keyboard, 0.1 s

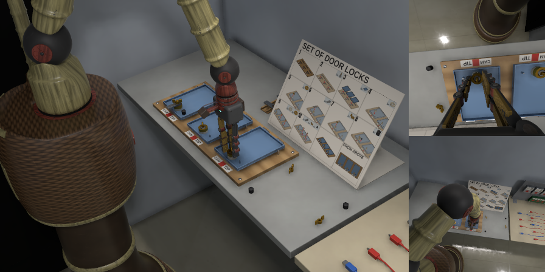R -26 1081 1346, 0 100 0, -49 0 87, 29. Base. Camera 1959, -6 61 79, 99 10 0

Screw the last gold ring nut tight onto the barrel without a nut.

> e12 x29
